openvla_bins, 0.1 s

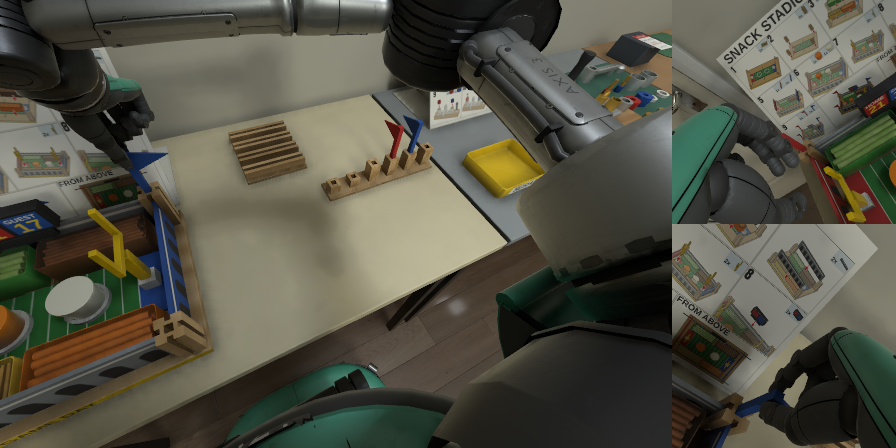R -296 -98 391, -5 56 83, -44 -75 49, 0, tips 22 39 125, 22 59 126, 7 43 74, -10 40 66, -22 39 60. L -536 41 137, -4 57 82, 43 75 -50, 22, tips 15 -28 124, 24 -65 126, 6 -65 126, -10 -40 66, -21 -39 59. Base. Head -26 48. Camera 462, 7 -56 -82

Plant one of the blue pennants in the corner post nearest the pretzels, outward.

128 128 128 128 128 128 0 128 128 128 128 128 128 128 128 128 128 128 128 128 128 128 128 128 128 128 128 128 59 128 128 128 128 128 128 128 128 128 128 128 128 128 128 128 128 128 128 128 128
